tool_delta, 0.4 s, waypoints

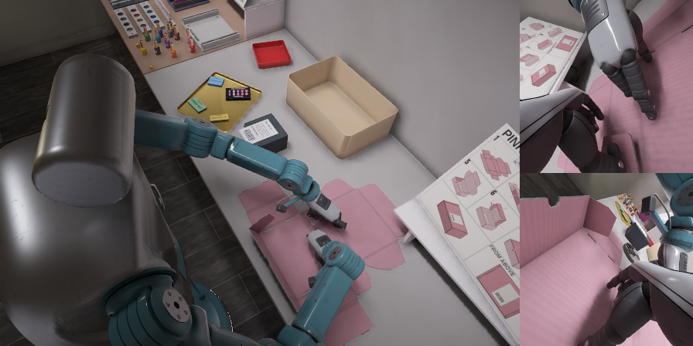R 178 1015 436, 12 99 6, -36 -2 93, 68, tips 16 -12 122, 15 99 126, 6 43 74. L 211 1010 534, 14 98 10, -87 8 48, 29, tips 17 -17 107, 16 -77 108, 6 -44 74. Base. Camera 1030, 1 81 58, 100 -1 0

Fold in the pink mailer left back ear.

R505497517502501500485t503504501i502492502m500501500 L503497510500500500500t499501500i500499500m500500500 B500500500
